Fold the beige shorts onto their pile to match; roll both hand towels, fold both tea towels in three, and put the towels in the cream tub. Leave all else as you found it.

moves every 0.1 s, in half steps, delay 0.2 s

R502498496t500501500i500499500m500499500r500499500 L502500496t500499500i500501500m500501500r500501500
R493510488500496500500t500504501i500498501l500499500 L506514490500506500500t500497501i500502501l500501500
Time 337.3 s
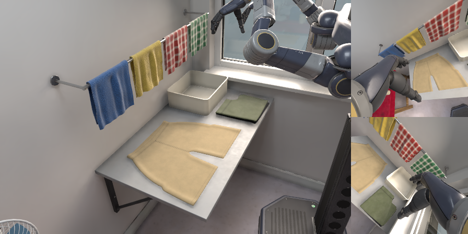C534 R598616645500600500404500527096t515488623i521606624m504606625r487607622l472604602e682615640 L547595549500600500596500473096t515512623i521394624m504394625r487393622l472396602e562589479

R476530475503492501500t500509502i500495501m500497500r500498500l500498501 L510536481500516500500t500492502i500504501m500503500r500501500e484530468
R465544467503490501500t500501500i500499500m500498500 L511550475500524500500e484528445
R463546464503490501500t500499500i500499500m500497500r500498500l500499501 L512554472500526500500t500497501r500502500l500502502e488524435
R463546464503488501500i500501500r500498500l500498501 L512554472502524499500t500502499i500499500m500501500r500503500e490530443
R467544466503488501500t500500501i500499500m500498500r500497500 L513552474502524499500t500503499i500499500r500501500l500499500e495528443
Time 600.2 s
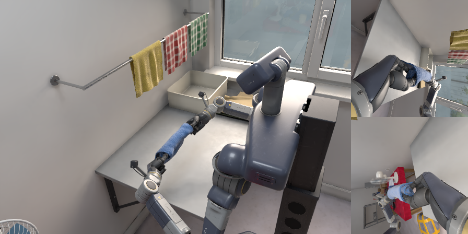C534 R499705527465488407422558522001t519536623i516560625m507545563r490543556l478542551e612719553 L473705483564488576558442443002t520465624i516441625m507455562r490457556l478459551e501724371

R503504498518500531500 L502504499520500530500
R502500499510500517500 L502502496510500517500
hold
hold
L502498499
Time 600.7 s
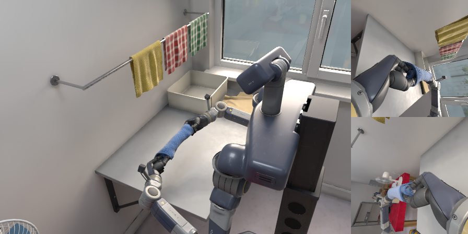C534 R499707527467493406410533529001t519536623i516560625m507545563r490543556l478542551e610727543 L473707483566493575569467436002t520465624i516441625m507455562r490457556l478459551e510731376

hold
hold
L501498497
hold
L501500497
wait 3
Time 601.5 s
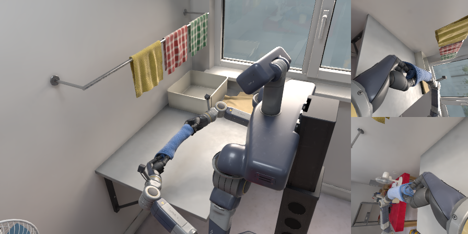C534 R499707527467492406410533528001t519536623i516560625m507545563r490543556l478542551e610727543 L473707483566493575569467436002t520465624i516441625m507455562r490457556l478459551e510731376

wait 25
R517532490508500498500 L516532491494500506500
R531564482515500494500 L529564483488500511500
R531568482517500493500 L531568482488500511500
R523564484518498494500 L524564486485502511500
R516560488517498493500 L516560488484502512500
R512554493518498492500 L511552491486500512500
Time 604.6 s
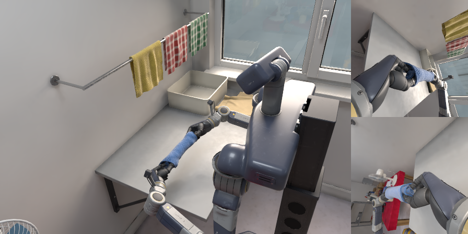C534 R504718524467502406412534532001t519536623i516560625m507545563r490543556l478542551e615729537 L478718480566502575571467438002t520465624i516441625m507455562r490457556l478459551e519733375

R509544495518500492500 L509542495486500512500
R505534497517500493500 L505536497485502511500
R497526499516498495500 L499528503488502511500
R489522504515498498500 L488522507491502512500
R479518512513498499500 L479518512491502512500
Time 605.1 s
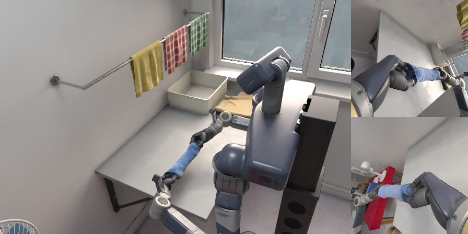C534 R506733522468519407414535536001t519537623i516560625m507545563r490543556l478542551e619728535 L481733479566519573574466442002t519464624i516441625m507455562r490457556l478459551e521732372

R472516516513498499500 L474516515491500512500
R471514517513500499500 L472514519493500511500
R469512518513500499500 L470514520493502511500e462500518
R467514519514498501500 L469512518494502513500
R467514519515496503500 L467514519495504515500
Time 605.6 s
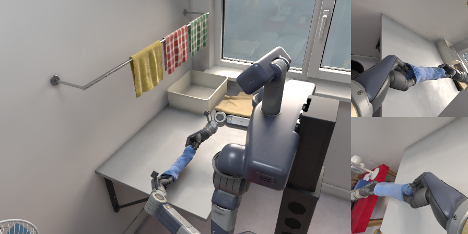C534 R500739526471532410413531539001t519537623i516560625m507545563r490543556l478542551e613727542 L474739482564532570577469444002t519464623i516441625m507455562r490457556l478459551e513731373

R465514520515496503500 L465514520495504515500
R464514518515496503500 L464514521495504515500
R466514517517496502500 L465514520495504515500
R467514519515496503500 L470514520496504514500
R471516517514496504500 L472514519496504514500
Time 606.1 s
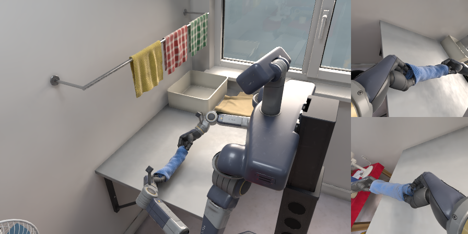C534 R490743531474544414411524539001t519537623i516560625m507545563r490543556l478542551e604725550 L464744488562545564578476442001t519464623i516441625m507455562r490457556l478459551e500728378

R474516515513496502500 L473516518496504514500
R474516515513496502500 L474516515498504513500
R475518512514494504500 L476516514498504513500
R478516513512494505500 L478518513495506512500
R479516512511494503500 L479518512495506512500
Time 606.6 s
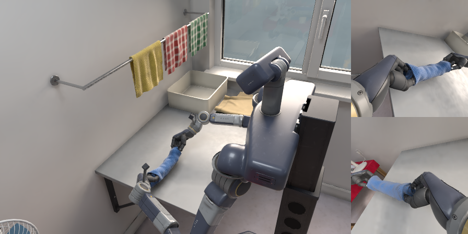C534 R482749536477554419409518538001t519537623i516560625m507545563r490543556l478542551e595722556 L456749493559554560577483439001t519464623i516441625m507455562r490457556l478459551e491725383

R481518511513496502500 L482518513498504513500
R482516508513496502500 L484516512498504513500
R490510503 L491508505
L497502499
R502498499501500502500
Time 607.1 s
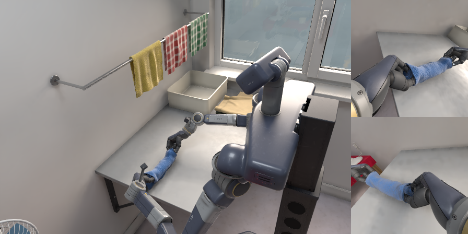C534 R475754540480563425407512534001t519537623i516560625m507545563r490543556l478542551e588721558 L450754497556563554575489435001t519464623i516441625m507455562r490457556l478459551e486723387

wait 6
L502498499
hold
hold
R502502499497504495500 L502502499497496495500
R502506499495508491500 L501506497495492491500
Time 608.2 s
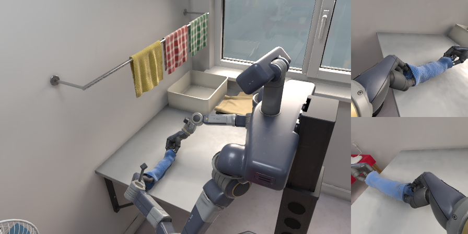C534 R475755540480563425407511534001t519537623i516560625m507545563r490543556l478542551e587721558 L449755497555563554576490435001t519464623i516441625m507455563r490457556l478459551e485723387

R500504500497506495500t497503499i501493498m500500502r500499502l500499501 L501506497497494495500t496496499i501507498m500500502r500501502l500500501
Rt496497501i500500499m499499507r500498506l501499503 Lt496502500i500500499m500501507r500501504l500501503
R502500499500502500500t496492501i499505500l501497506 Lt496507501i500495500m500500507r500503507l500501505
Rt496492501m500500509r500499508l501498507 Lt496507501i500495500m500501509r500502507l500501504
R502498499500500500500t497494501i499504501r500499505 Lt497506501i500496500r500501505
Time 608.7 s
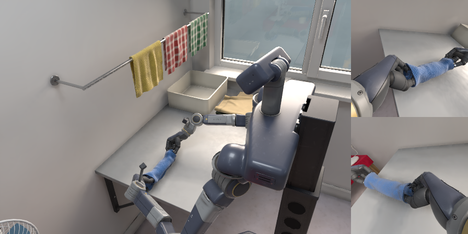C534 R475756540480562424408516537002t518535623i515561625m507544565r490542558l478541552e587721559 L449756497556562555577485439003t519465624i515439626m507456565r490458558l478459552e485723387

Rt498496500i500502500m500499503 Li499498500r500500502l500500502
Rt499497500i500501500m500500501r500500501l500500501 Lt498503500r500500502
hold
R505498504499502498500 L499498494499498498500l501500501
R508498509498502497500t500504499i500497499 L496498489498496497500t499500500l501501502
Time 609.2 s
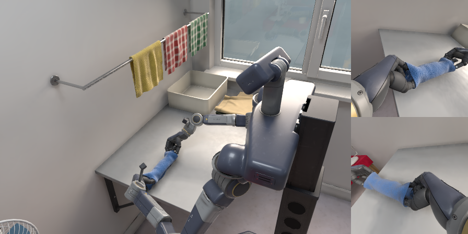C534 R475756540479562424409516538013t514527624i515566625m507543574r490540566l479539559e587721559 L449756497556562555577485439013t514473625i515434625m507457574r490460565l478460557e485723387

R511498515498504497500t501509498i501493498m500500498r500500498l500501498 L493498483497496495500l501500501
R512498516498504497500t502513497i502489497m500500497r500500497l501500497 L492498482497496495500t500499500i500501500l500501501
R513498518498504497500t501510498m500500497l501501497 L489496481498496497500
R514496520497504495500m500500497r500500497l501501497 L488494479498496497500t501499500
R515492521493506492500m500500497r500500497 L488492475496494493500t501499500
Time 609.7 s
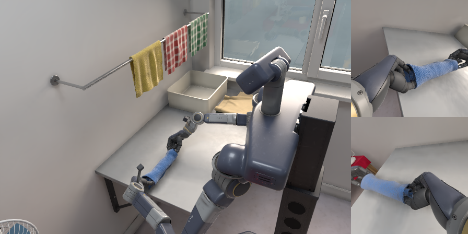C534 R477756544479561424410519540004t515533623i516561624m507543571r490540564l479539557e589720559 L447756493556561556579481442013t514473625i515434626m507457574r490460566l479461559e485722386

R516490523491510492500t501505499i500495499m500500497l500500498 L487490473496490489500t501499500
R518486527491512492500t501502500i500497500m500500497r500500497l500500498 L486486471496488486500
R520482526491510492500t501501500i500499500m500500497 L486482471496490486500
R513486515493506495500t501501500i500499500m500501498r500501499l500501499 L491488480499494491500
Rt501501500i500499500m500500501l500500501
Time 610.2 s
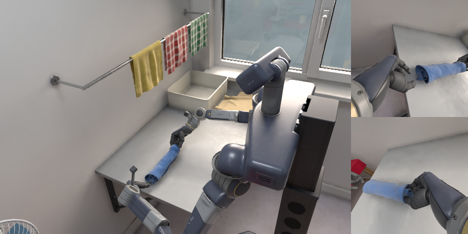C534 R481753551477557421416529546005t515533624i516561625m507544567r490540560l479540554e591718561 L443753486557558558581471449012t515472625i515434626m507457574r490460566l478461559e485720382

Rt501500500i500499500m499500503r500501502l500500502 L502498499500500500500
Ri500499500m499500504r500500503l500499503
hold
Ri499500500m500500503r500500502l500499502 L502496503t500498500i500502500
R500500500t500500501r500500502 L509474520495498507500
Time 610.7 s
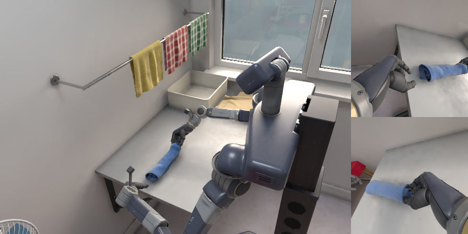C534 R482752552476556420417531546007t515531624i516562625m506544569r490541561l478540556e592717561 L442752485558556559581469451012t515472625i515434626m507457574r490460566l478461559e485720381

R500502500m500500502l501500502 L517452537492496514500e474478508
R500504500i500499500 L522450545490496515500t500499500i500501500
R502504499i500498500m500500501r500500501 L523458547490496515500t500499500i500502500
R500504500t500502500m500500501 L525472548489496518500t500494499i501506499m500500499r500500499
R500504500t500502499 L526484549490496515500t500499500i500501500m500500501r500499500
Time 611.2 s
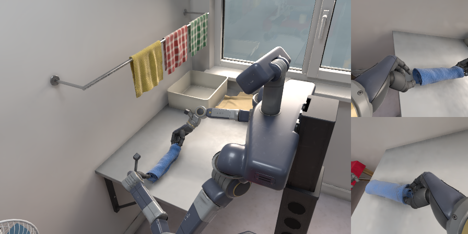C534 R481753552476556420417531546008t515531625i515564626m506544572r490541564l479539558e592717561 L445743493550565557585474455009t515470625i515436626m507457574r490460566l478461559e480715382

R500502500i500497499m500500501 L532496555495496507500r500499500
R500502500t500502499 L536510558r500500501
R500504500 L533522553
Ri500498500r500499501 L527528542e501518538
R501502497 L518530527e506518527
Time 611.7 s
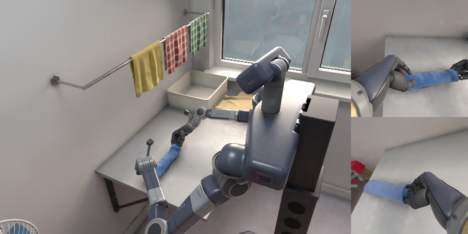C534 R481754553476556420417531546006t515531624i515562625m506543573r490541564l479539558e592717561 L453742509543572554588479458007t515469625i515438626m507457575r490460566l478461559e473712392

R501504497 L509532511501500502500r500500499e508516514
R499504498 L504536502e510516506
R499502498 L502538499e512514505
L502524499500500500500e507508505
R502500499
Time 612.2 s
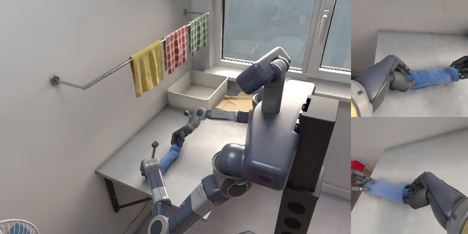C534 R481755553476556420417531546006t515531624i515562626m506543573r491540565l479539558e591718561 L456752514543572554588479458007t515469625i515438626m507457575r490460566l478461559e474716398

hold
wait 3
R504498502t500501500i500499500
R508498509t500499500i500501500m500500501l500500501 Lt499500499
R511498515t500497500i500503500r500500501
R511496515m500500501
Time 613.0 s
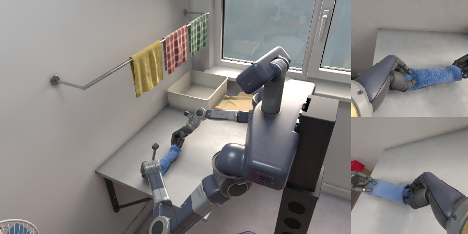C534 R481755553476556420417531546007t515531624i515562626m506543573r491540565l479539558e591718561 L456754514543572554588479458007t515469625i515438626m507457575r490460566l478461559e475717398

R512496516t500497500i500504500 Li500500499
R512496516t500497500i500503499
R513494518t500498500 Lt500500501
R513492518i499500500 Lt500498500i500503500m500500499
R514488520t500501500 Lt501494499i501507499m500500497r500500498l501500498
